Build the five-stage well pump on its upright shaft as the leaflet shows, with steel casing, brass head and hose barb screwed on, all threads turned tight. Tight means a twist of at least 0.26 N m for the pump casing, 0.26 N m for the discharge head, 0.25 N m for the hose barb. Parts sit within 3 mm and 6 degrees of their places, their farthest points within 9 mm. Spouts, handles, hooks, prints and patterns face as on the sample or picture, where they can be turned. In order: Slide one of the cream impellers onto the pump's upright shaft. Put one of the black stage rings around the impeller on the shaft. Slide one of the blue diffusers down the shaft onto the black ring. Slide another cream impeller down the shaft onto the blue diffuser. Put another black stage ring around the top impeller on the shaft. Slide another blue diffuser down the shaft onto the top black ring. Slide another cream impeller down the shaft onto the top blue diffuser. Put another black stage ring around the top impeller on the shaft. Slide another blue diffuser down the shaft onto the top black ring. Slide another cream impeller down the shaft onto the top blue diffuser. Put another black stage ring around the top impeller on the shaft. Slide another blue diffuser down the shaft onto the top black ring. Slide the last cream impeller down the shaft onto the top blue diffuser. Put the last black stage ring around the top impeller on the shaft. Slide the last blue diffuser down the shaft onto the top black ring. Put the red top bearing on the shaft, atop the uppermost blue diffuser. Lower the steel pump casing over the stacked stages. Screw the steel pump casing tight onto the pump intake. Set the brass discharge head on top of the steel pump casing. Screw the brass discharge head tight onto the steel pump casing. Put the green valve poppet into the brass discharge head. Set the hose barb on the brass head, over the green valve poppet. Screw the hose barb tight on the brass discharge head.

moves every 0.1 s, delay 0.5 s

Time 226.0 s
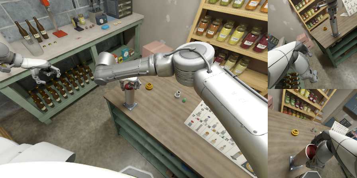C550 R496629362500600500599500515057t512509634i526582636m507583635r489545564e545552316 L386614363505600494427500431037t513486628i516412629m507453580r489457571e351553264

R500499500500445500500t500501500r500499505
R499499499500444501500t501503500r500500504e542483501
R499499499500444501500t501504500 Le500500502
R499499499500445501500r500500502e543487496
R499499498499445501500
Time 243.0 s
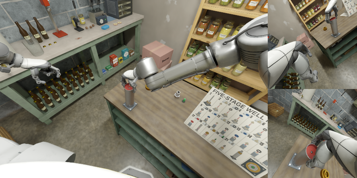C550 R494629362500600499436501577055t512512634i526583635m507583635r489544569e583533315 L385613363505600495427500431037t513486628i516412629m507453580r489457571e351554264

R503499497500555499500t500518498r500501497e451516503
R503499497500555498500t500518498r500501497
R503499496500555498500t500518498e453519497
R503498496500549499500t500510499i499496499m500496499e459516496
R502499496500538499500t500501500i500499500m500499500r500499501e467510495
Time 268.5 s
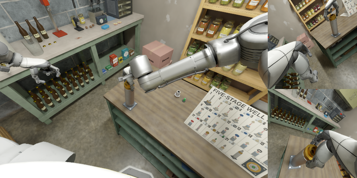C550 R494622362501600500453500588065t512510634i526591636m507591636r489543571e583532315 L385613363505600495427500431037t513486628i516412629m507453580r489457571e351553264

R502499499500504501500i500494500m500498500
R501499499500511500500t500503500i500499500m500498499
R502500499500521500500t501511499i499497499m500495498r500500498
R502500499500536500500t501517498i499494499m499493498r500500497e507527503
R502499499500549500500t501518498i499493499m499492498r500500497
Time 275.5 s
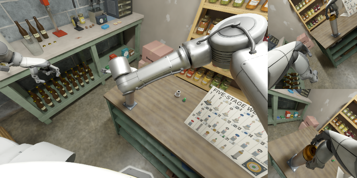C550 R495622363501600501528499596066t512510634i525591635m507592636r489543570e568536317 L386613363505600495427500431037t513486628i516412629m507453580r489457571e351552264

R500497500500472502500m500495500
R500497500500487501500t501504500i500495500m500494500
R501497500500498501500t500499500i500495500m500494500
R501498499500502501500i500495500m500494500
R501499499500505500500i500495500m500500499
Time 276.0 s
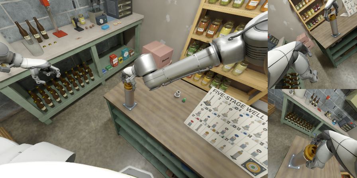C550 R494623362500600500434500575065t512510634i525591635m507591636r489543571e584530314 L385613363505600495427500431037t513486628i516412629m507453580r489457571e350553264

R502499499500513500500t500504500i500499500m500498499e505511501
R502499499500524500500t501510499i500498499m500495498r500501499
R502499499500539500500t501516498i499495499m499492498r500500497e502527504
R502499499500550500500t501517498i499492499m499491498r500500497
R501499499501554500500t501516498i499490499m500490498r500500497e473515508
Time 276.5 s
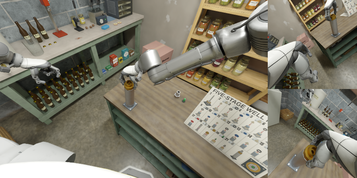C550 R494622362499600500418499557057t512511634i525583636m507584636r489543571e582524313 L385613363505600495427500431037t513486628i516412629m507453580r489457571e351553264

R501499499501555499500t501516498r500500497
R502499499500555499500t501516498m500490498r500500497e451508508
R502499498500555499500t501517498r500500497
R502499498500555498500t501517498r500501497e449511503
R502498497500555498500t501518498i498492499r500501497
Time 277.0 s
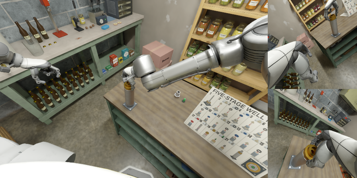C550 R494622362498600499460500592053t513514634i526583635m507584635r489543568e583535315 L385613363505600495427500431037t513486628i516412629m507453580r489457571e351553264

R502498497500555499500t501518498m500492498
R501499497499551499500t501512499i499495499m500495499e456519496
R501499496499539499500t500503500i500499500m500499500r500500501e463507495
R501498496500525499500t500499500i501500500m500501500e471496496
R501499497500512500500i500501500e484496497
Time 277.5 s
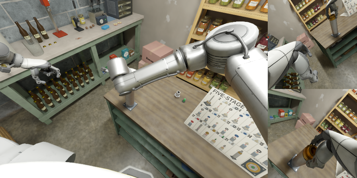C550 R495623363499600501558500582053t512513634i526581635m507582635r489544564e562540318 L385613363505600495427500431037t513486628i516412629m507453580r489457571e351553264

Rt500499500m500501500
R501499498500500500500i500501500
Rt499496500i500503500m500503500
Ri500508500m500507500r500499503
Rt500498500i499507500r500499506
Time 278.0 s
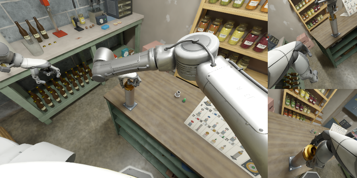C550 R495623362501600500599499515055t512511634i526582636m507583636r489544563e544545316 L386613363505600494427500431037t513486628i516412629m507453580r489457571e351552264

R501499499500501500500t500501500r500499506
R501499499500497500500t500502500r500500505
R501499498500486500500t500503500
R501498499501471500500
R501498500501457500500e527484503
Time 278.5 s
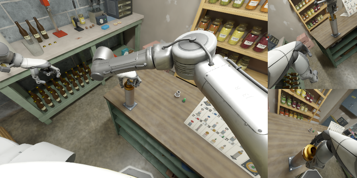C550 R495622362501600500599499512063t512508634i527587636m507587636r489544564e542545316 L386613363505600495427500431037t513486628i516412629m507453580r489457571e351552264

R501499499500449501500
R501499499500446501500e540482501
R500499499500445501500
R499499499500445501500e545488497
R499499498500445501500
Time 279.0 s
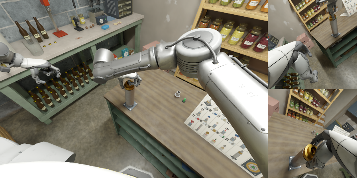C550 R495622362501600501594499533065t512510634i526591636m507591636r489543571e547543317 L386613363505600494427500431037t513486628i516412629m507453580r489457571e351552264

R500499498500445501500e543495494
R500499498500445501500
R501499499499445501500e525489493
R501499499499450501500t501503500i500497500m500497500
R500497499500461502500t501505500i500495500m500495500
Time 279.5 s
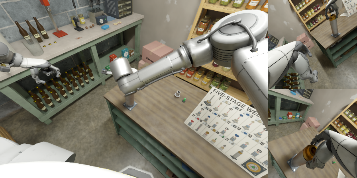C550 R494622363500600501524499597065t512510634i526591636m507591636r489543571e567533317 L385613363505600495427500431037t513486628i516412629m507453580r489457571e351552264

R500497499500475502500t501505500m500495500
R500497500t501505500i500495500m500495500
R501498500500500501500t500499500i500495500m500495500
Ri500495500m499500500
R501499500500507500500i500499500e500504501
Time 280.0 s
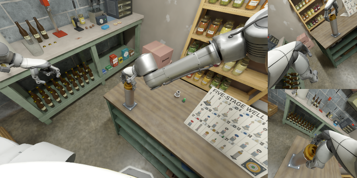C550 R494623362501600500431501573064t512511634i526591636m507590636r489543571e582527314 L385613363505600495427500431037t513486628i516412629m507453580r489457571e350553264

R501499500500515500500t501507500i500498500m499496499
R501499499500527500500t501514499i499495499m500493498r500500497
R502499499500541500500t501519498i499493499m500491498e501524504
R502499500500551500500t501517498i499492499r500500497
R502499500501555500500t501516498m500491498r500500497e470512508
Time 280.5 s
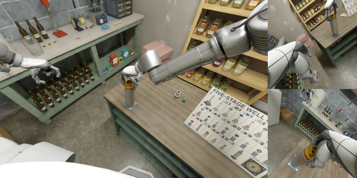C550 R494622362499600500418499557056t512512634i526584636m507585636r489543571e581523313 L385613363505600495427500431037t513486628i516412629m507453580r489457571e351553264

R502499499501556499500t501516498r500500497
R502499499500556499500t501516498r500500497e451507507
R503499498500555499500t501516498r500501497
R503499498500555498500t501516498r500501497e450512502
R503499497500555498500t501517498r500501497
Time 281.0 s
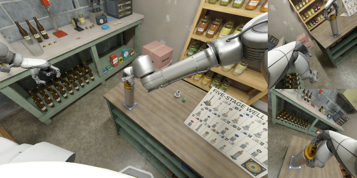C550 R494622362499600500464500593054t513514634i526583636m507585635r490543568e582533315 L385613363505600495427500431037t513486628i516412629m507453580r489457571e351553264

R502498497500555499500t501517498
R502499497500549499500t501509499i499496499m500496499
R502499496500536499500t500501500i500499500m500499500r500500501e468514496
R502498496500522499500t500499500i500501500m500501500e477507497
R502499497500511499500
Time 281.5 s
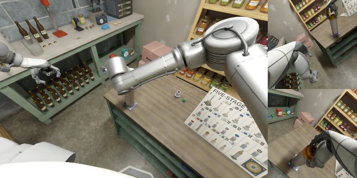C550 R495622362499600501561500579054t513514634i526583636m507584635r489544563e560538318 L386613363505600495427500431037t513486628i516412629m507453580r489457571e351552264

R501499497500499500500t500499500i500501500m500501500
R501499499500485500500i500501500m500502500
R501499500500470500500t499496500i500505500m500505500
R500499500501457500500i499508500m500506500r500499504e525483503
R500499500501448501500t500498500i499506500r500499506
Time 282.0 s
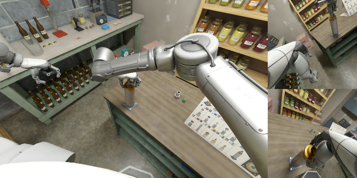C550 R495623362501600500599499514056t512512634i527583636m507585635r489545562e544546316 L386614363505600494427500431037t513486628i516412629m507453580r489457571e351552264

R500499499500445501500t500501500r500499506
R501498498500445501500t500502500r500500505e544485499
R500499498500445501500t500502500
R499499499500444501500e546492495
R500499499500444501500t500501500
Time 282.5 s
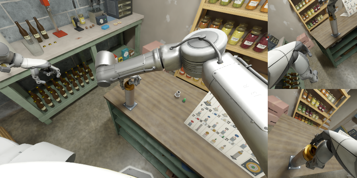C550 R495623362501600501587499549065t512508634i527589636m507589635r489544563e550542317 L386613363505600494427500431037t513486628i516412629m507453580r489457571e351552264

R500499498500444501500e535493493
R500499497499445501500
R500498498499450501500t500503500i500497500m500497500
R500498499500461502500t501505500i500495500m500495500e492475497
R500497499500475502500m500495500
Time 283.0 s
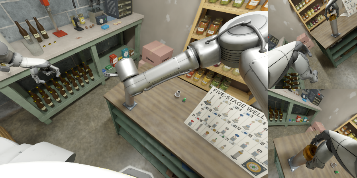C550 R494622362500600501504499600066t512510634i526592636m507591635r490544571e573534317 L385613363505600495427500431037t513486628i516412629m507453580r489457571e351552264

Rt500499500i500495500m500495500
R501498500500499501500t500499500i500495500m500495500
R502499500500502501500i500495500m500495500
R501499499500507500500i500494500m500499500
R501499498500515500500t500502500i500499500m500499500
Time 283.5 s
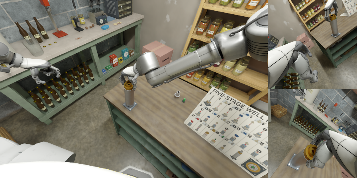C550 R493623362500600500423500563061t512512634i526589636m507589635r490544571e581526314 L385613363505600495427500431037t513486628i516412629m507453580r489457571e350553264

R501499498500527500500t500509500i499497500m500496499r500500499
R502499499500541500500t501515499i499494499m500493498r500500497e502527504
R502499499500551500500t501517498i499492498m499491497
R502499499501555500500t501517498i499489498m499489497r500500497e470513508
R502499499501556499500t501516498r500500497
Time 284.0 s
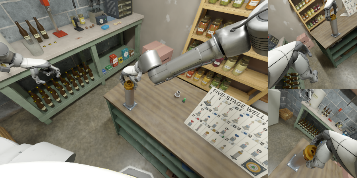C550 R494622362499600500420500560057t512510634i526583636m507584636r490544571e581524313 L385613363505600494427500431037t513486628i516412629m507453580r489457571e351552264

R502499499501556499500t501516498r500500497e452507507
R502499498500555499500t501517498m500490498r500500497
R502499497500555499500t501517498r500501497
R502499497500555498500t501517498i498491499m500491498r500501497e451515500
R502499497500555498500t501517498r500501497
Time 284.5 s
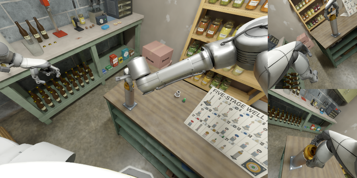C550 R494622362498600500483500599054t513514634i526583635m507584635r490544568e579535316 L385613363505600495427500431037t513486628i516412629m507453580r489457571e351552264

R502499496500549499500t500510499i499495499m500495499r500500499
R502499495500536499500t500502500i501500500m500499500r500499502e466507496
R501499496500522499500t500500501i500501500m500501500e473495496
R501498496500510500500t500500501e484494497
Rt500501500i500501500m500502500e492500498
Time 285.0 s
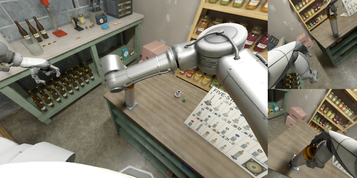C550 R495622362499600501576500565054t512512634i526581635m507582635r490545563e556542318 L386613363505600494427500431037t513486628i516412629m507453580r489457571e351552264

Rt500499500i500501500
Rt499496499i500505500m500505500
Ri499509499m500507500r500500503
R500499499500500500500t500498500i499507500r500500505
R501499499500501500500t500501500i499503500r500500506
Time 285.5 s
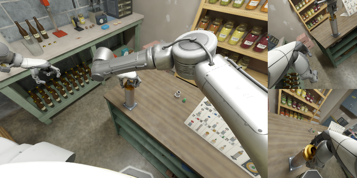C550 R495623361501600501599499512057t512511634i527583636m507584635r490544564e543544316 L386613363505600494427500431037t513486628i516412629m507453580r489457571e351552264

R501499499500495500500t500503500
R501499499500483500500m499500500
R501499499500468500500t500502500r500500501
R501499500500455500500
R501499499501448501500e536480502
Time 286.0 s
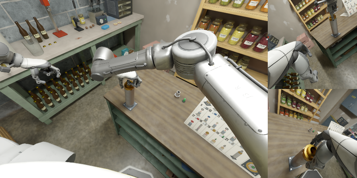C550 R495623362501600501599499512068t511507634i526591635m507591635r490544567e542544316 L386613363505600494427500431037t513486628i516412629m507453580r489457571e351552264

R500498499500445501500
R500498499500445501500
R500498499500445501500e546489497
R500500498500445501500
R499499498500445501500e541495494
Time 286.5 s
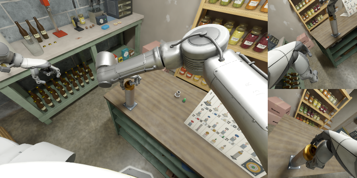C550 R495623362501600500585499552066t512510634i526591636m507591635r490544571e551540317 L386613363505600494427500431037t513486628i516412629m507453580r489457571e351552264

R500499498499445501500
R500498499499445502500e523486493
R500499499500452502500t501504500i500497500m500496500
R500498499500463502500t501505500i500495500m500495500
R500498499500478502500t501505500m500495500
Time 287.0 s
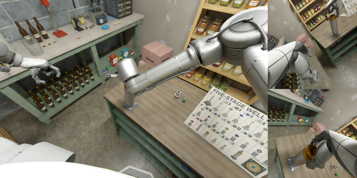C550 R494623362501600501500499600065t512510634i526591636m506591635r490544571e573532316 L385613363505600494427500431037t513486628i516412629m507453580r489457571e351552264

R500497500500493501500t500499500i500495500m500495500
R501498500t500499500i500495500m500495500
R501498500500503500500i500495500m500499500
Rt500501500i500495500
Rt500506500i500499500m500497499
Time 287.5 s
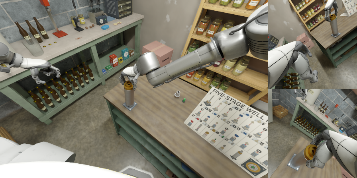C550 R493623362500600500421500562060t512513634i526589636m506588635r490544571e581524314 L385613363505600495427500431037t513486628i516412629m507453580r489457571e350553264

Rt501512499i499496499m500494498r500500498
Rt501518498i499493499m500491498r500500497
Rt501517498r500500497
R501499498500510500500t502526496i499488498m500487497r500500497
R501499499500525500500t502531494i498485497m500485496r500500497e510522502
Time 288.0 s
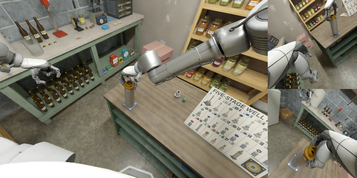C550 R493623362500600500418500558057t512511634i526583636m507585636r490544571e580523313 L385613363505600494427500431037t513486628i516412629m507453580r489457571e351553264

R502499499500539501500t503534493i498483497m500483496r500500497e503527504
R502499499500549500500t503534493r500500497
R502499499500554500500t503533493m499482495r500501497e472514508
R502499499501555499500t503533493i497483496r500501497
R502499498501551499500t503533493e457508507
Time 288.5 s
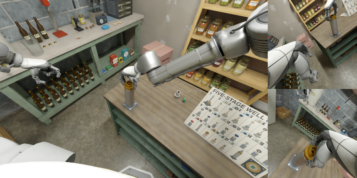C550 R494623362500600500425500566053t513514634i526582635m507584635r490544567e582525314 L385613363505600495427500431037t513486628i516412629m507453580r489457571e351552264

R503499498500544499500t503533492r499501498
R503499497500536499500t503533492e464507503
R503499497500532499500t503533492r500502499
R502499497500524499500t503533493
R502499497500516499500t503533493
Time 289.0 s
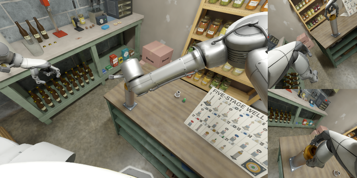C550 R494623362499600501508499600052t513514634i526582636m507584635r490545562e575535316 L385613363505600494427500431037t513486628i516412629m507453580r489457571e351552264

R501499498500500500500t503533493
Rt503533493
Rt503533493m499484496
Rt503533493
Rt503533493
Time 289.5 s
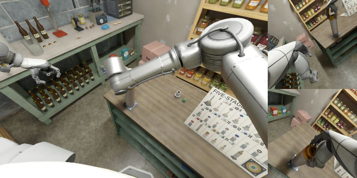C550 R495623362500600501561499580052t513515634i528582635m507583635r489547560e560538318 L386613363505600494427500431037t513486628i516412629m507453580r489457571e351552264

R501499498t503533493i497482497
R501499498500503500500t504537491i497480496m500482495
R501499498500505500500t504538490
R501499498500505500500t504539490i496479495
Rt504538490m500481494
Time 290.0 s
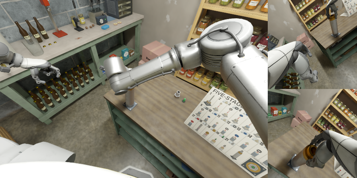C550 R495623362500600501558499581052t513514634i527582635m506583635r489547560e560539318 L385613363505600494427500431037t513486628i516412629m507453580r489457571e351552264

Rt504538490
Rt504538490m499481494
Rt504537491i496480496m499482495
Rt502518498i498491499m499491498
Rt500499500i499500500m501500500
Ri500501500m500501500
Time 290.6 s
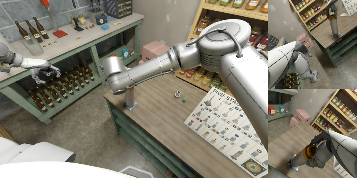C550 R495623362500600501561500579052t513515634i528582635m508583635r489547560e559539318 L385613363505600495427500431037t513486628i516412629m507453580r489457571e351552264

hold
Rt500500499i500501500m500501500
Rt500499500i500501500m500501500
Rt499496500i499505500m500505500r500499501
Rt499495500i499508499m499507499r500498505
Rt500498500i498506500m499505500r500497507
Rt500501500r500498507
R501494499i499500500r500499506
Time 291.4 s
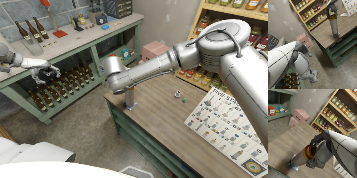C550 R495623362500600501562500578057t512512634i528584636m508585636r489547560e559539318 L385613363505600495427500431037t513486628i516412629m507453580r489457571e351552264

R501486499t500502500r500500504
R503476499500501500500t501505500i500497500m500496500
R505466499500502500500t501508500i500493500m500493499r500500501e503479498
R519472499500503500500t502510500i500490500m500490499e515479497
R538489501500503500500t502511500i500489500m500489500
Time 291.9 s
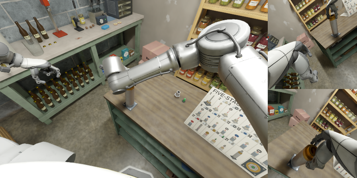C550 R495623362500600501563500578067t512509634i526592636m507592636r489544568e559539318 L385613363505600495427500431037t513486628i516412629m507453580r489457571e351552264

R550506502500504500500t502510500i500489500m500489500
R552515503500504500500t501508500i500495500m500496500
R550519502500503500500t500502500i500495500m500496500e536508495
R549521502500503500500t500502500m500497500e533508494
R548521501500503500500t500499500i500499500m500499500
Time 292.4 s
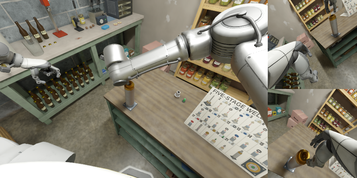C550 R501611363500600501565499576048t513519634i526583635m507583635r489544571e563531317 L386613363505600495427500431037t513486628i516412629m507453580r489457571e351552264

R548521501500503500500t501510498i499495499m500496499r500500499
R549522502500503500500t500500501i500499500m500499500r500500501
R550522502500503499500t500501500i500498500m500499500r500499500e528510490
R549521502500503499500t500509498i499495499m500495499r500500498
R548521502500502500500t500499500i500501500m500501500r500500499
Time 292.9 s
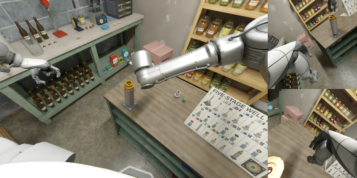C550 R527620365499600501570500572031t515527634i526573635m507574635r489544571e584533314 L385613363505600495427500431037t513486628i516412629m507453580r489457571e351552264

R548521502500502500500r500500501
R549522501500503500500m500503501e524513487
R548522501500503500500r500500501e520510488
R548523502501503500500e520512489
R545526502501503500500e517517488
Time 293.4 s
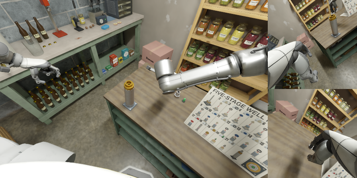C550 R553632366500600500573500568019t516534633i525569635m507570634r489543570e601539309 L385613363505600495427500431037t513486628i516412629m507453580r489457571e350552264

R543528502500503500500e513520491
R535529501500503500500e508520493
R526529500501503500500e503521496
R515524500501502500500
R507520499
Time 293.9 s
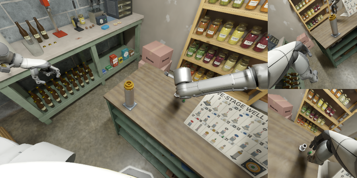C550 R578645368500600500577500564028t515529634i526572635m507573635r489543572e615546301 L385613363505600495427500431037t513486628i516412629m507453580r489457571e350553264

R503511499501501500500
hold
hold
hold
R500500499
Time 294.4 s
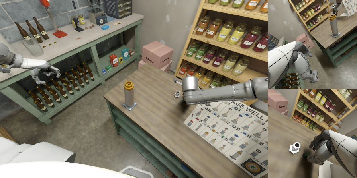C550 R592660369500600500579500561028t515529634i526572635m507573635r489543572e619556297 L385614363505600495427500431037t513486628i516412629m507453580r489457571e350553264

R500504499500500499500
R500508499
R500509499
R501509499500499500500t500501500i500499500m500498500
R501508498t500503500m500499500
R500506498t500507499i500497500m500497499r500500497
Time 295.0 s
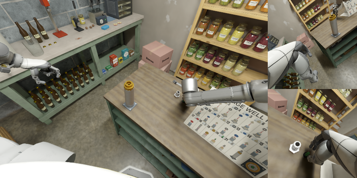C550 R593662369500600500580500560028t515529634i526572635m507573635r489543572e619559297 L385614363505600495427500431037t513486628i516412629m507453580r489457571e350553264

R500503499t500502500i500498500m500497500r500501500
Rt500503500i500496500m500495500r500500501
R501500499i500496500
Rt500503500i500496500m500495500
Rt500503500i500495500m500495500
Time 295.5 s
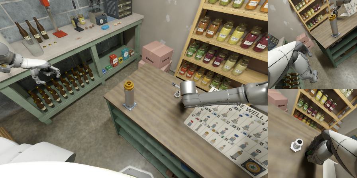C550 R593667369501600500579500561026t515529634i526572635m507571635r489543572e617563298 L385614363505600495427500431037t513486628i516412629m507453580r489457571e350553264

Rt500503500i500495500m500495500
Rt500503500i500495500m500495500
Rt500503500i500495500m500495500
Rt500503500i500495500m500495500
Rt500499500i500495500m500500499
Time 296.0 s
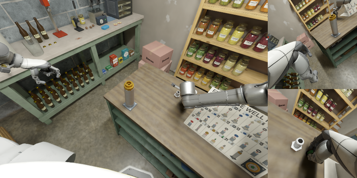C550 R593668369501600500579500561016t516534634i526566635m507566635r489543572e617564298 L385614363505600495427500431037t513486628i516412629m507453580r489457571e350553264

Rt500503499i499499499m500498499r500500499
Rt501508497i499498498m500497498r500500497
Rt501508498i499500499
Ri500498499r500500497
R500495498t500505499r500500497
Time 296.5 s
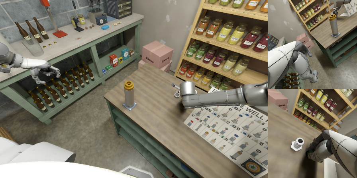C550 R593668369501600500579499561006t516537634i526559636m507559636r489543572e617564298 L385614363505600495427500431037t513486628i516412629m507453580r489457571e350553264

R500488498t500505499i499497499r500500497e501490501
R496478499r500500497e501483502
R489469498500498500500e500479504
R479464497500497500500t500506498r500501498e497477506
R468464496500497500500t500507498r500501498e491478509
